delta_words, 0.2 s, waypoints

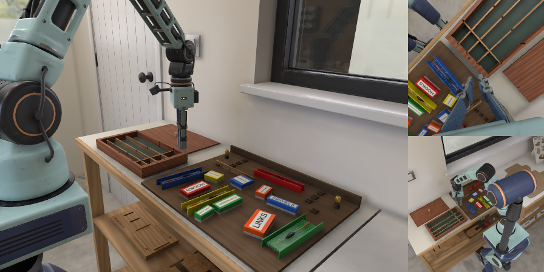R -66 339 896, 0 100 0, -24 0 97, 14. Base. Camera 433, 0 34 94, 100 -1 0

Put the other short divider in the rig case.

R right 21 near 7 cw 9 close 1 B500501500
